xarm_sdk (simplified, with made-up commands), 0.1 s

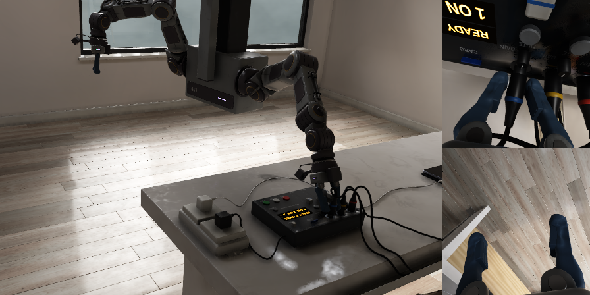R 372 -330 236, 12 4 -99, -47 -88 -9, 72. L 294 714 77, 20 49 -85, -94 33 -3, 19. Base. Camera 1284 1260 645, -67 -65 -37, -72 69 7
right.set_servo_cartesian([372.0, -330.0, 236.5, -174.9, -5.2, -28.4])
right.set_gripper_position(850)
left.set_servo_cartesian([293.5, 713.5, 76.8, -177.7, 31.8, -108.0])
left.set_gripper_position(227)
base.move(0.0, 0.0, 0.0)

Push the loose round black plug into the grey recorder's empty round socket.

left.set_servo_cartesian([292.9, 710.8, 74.5, -177.6, 34.7, -108.0])
left.set_gripper_position(0)
base.move(0.1, 0.0, 0.0)
